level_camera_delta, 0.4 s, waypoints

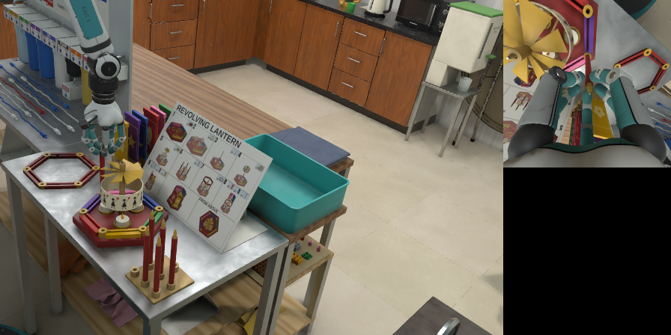R -322 721 1241, -1 100 0, -35 -1 94, 24, tips 0 -19 146, 19 -6 147, 12 16 146, -12 16 147, -19 -6 146. Base. Camera 1715, 7 50 86, 99 -14 0

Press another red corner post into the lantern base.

R503464494500500500499t500500500i500500500m500501499r500500500l499500500 B500500500
